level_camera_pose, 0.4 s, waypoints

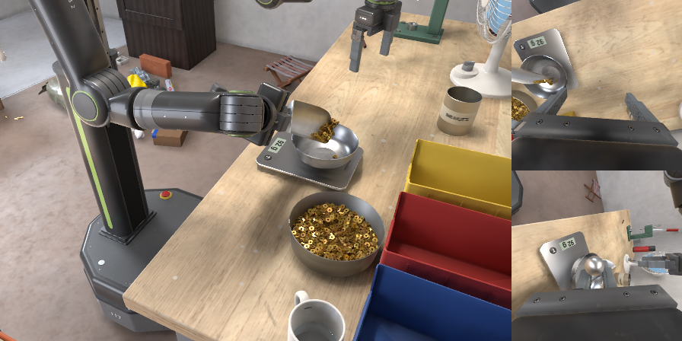R 55 488 764, 38 51 78, 38 -85 37, 18. L 264 437 926, 0 100 0, 72 0 70, 110. Camera 644, 0 64 77, 100 0 0
R514622441538551578538415537018 L566609482500600500572500570110

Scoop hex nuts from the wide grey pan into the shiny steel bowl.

R514622441539547579540414531000 L566609481
